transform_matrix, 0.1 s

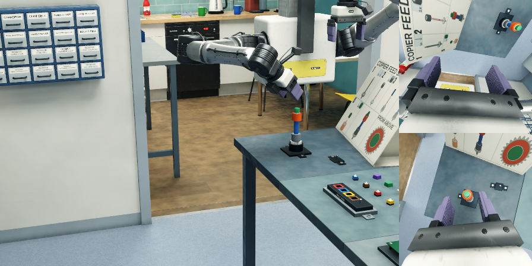R 533 -242 212, -27 65 -71, 92 38 0, 52. L 449 -9 367, 0 0 -100, 0 -100 0, 94. Camera 2147 -939 620, -93 22 -30, 24 97 -3
right matrix: -0.275 0.923 -0.270 0.533 0.651 0.385 0.655 -0.242 0.708 0.004 -0.706 0.212; gripper: 0.052
left matrix: 1.000 0.000 0.001 0.449 0.000 -1.000 0.000 -0.009 0.001 0.000 -1.000 0.367; gripper: 0.094

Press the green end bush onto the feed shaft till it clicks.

right matrix: -0.275 0.923 -0.271 0.544 0.651 0.386 0.654 -0.269 0.708 0.004 -0.706 0.236
